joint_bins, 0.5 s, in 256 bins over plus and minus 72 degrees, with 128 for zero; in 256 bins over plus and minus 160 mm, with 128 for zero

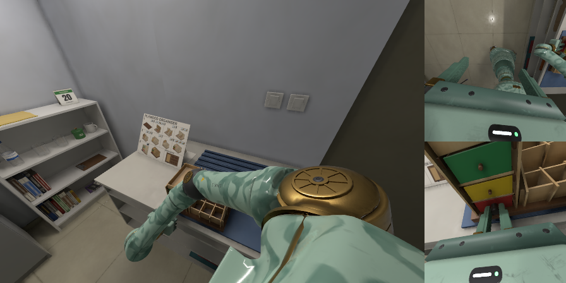R joints 64 10 -118 65 90 -137 23, 463 -266 46, 24 -88 -40, -96 -26 0, 17. L joints 139 45 -114 107 159 -111 91, 402 219 461, 0 0 -100, 0 -100 0, 110. Torso joints 425. Base. Head -51 33. Camera 95 -70 662, 52 -66 -54, -78 -62 0

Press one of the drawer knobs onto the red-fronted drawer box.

128 130 128 128 124 133 124 0 128 127 128 128 128 128 128 255 128 128 128 128 128 128
